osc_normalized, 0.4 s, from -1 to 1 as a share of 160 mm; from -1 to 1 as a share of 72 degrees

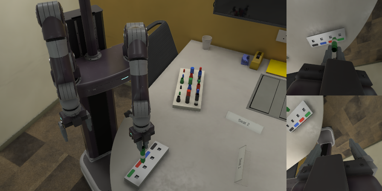R 343 -265 317, 0 0 -100, 0 -100 0, 94. L 493 -45 232, 0 0 -100, -4 -100 0, 18. Base. Camera 1148 -443 1184, -64 40 -65, 54 84 -1

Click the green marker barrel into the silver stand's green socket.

[0.000, 0.000, 0.000, 0.000, 0.000, 0.000, -1.00, 0.029, -0.187, -0.075, 0.000, 0.000, 0.000, 1.00, 0.000, 0.000, 0.000]
